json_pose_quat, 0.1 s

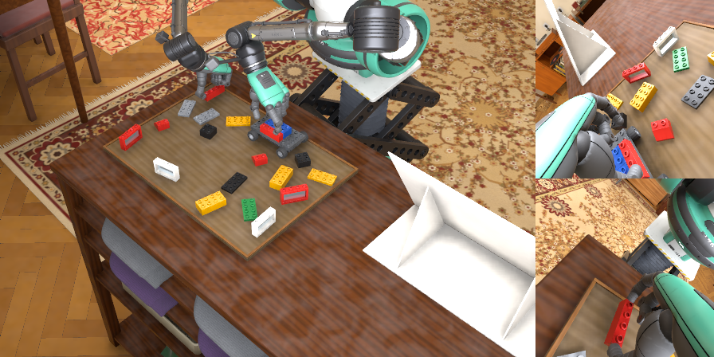R 458 -77 859, 0 1 -100, -99 -17 0, 39, tips 15 10 116, 15 83 116, 6 44 64, -10 41 57, -21 41 52. L 460 176 915, -1 0 -100, 5 -100 0, 39, tips 15 -10 118, 15 -84 119, 6 -44 74, -10 -40 66, -21 -39 60. Base. Camera 1163 1217 1969, -40 -59 -70, -82 57 -1
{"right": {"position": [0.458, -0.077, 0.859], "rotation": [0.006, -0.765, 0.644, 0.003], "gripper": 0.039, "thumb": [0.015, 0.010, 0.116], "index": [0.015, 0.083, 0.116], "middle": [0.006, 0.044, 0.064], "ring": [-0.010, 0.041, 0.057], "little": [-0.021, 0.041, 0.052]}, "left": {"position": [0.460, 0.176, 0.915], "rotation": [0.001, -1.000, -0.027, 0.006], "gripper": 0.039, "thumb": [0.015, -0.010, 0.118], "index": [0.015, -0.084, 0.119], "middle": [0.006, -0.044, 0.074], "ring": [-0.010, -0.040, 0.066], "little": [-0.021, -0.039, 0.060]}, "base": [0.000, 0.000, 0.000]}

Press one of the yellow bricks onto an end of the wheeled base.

{"right": {"position": [0.452, -0.059, 0.869], "rotation": [0.006, -0.727, 0.686, 0.003], "gripper": 0.024, "thumb": [0.016, 0.021, 0.115], "index": [0.016, 0.071, 0.114], "middle": [0.006, 0.044, 0.063], "ring": [-0.010, 0.042, 0.057], "little": [-0.021, 0.042, 0.050]}, "left": {"position": [0.480, 0.184, 0.914], "rotation": [0.002, -0.999, 0.052, 0.000], "gripper": 0.037, "thumb": [0.015, -0.009, 0.116], "index": [0.015, -0.085, 0.117], "middle": [0.006, -0.044, 0.075], "ring": [-0.010, -0.040, 0.067], "little": [-0.020, -0.039, 0.060]}}
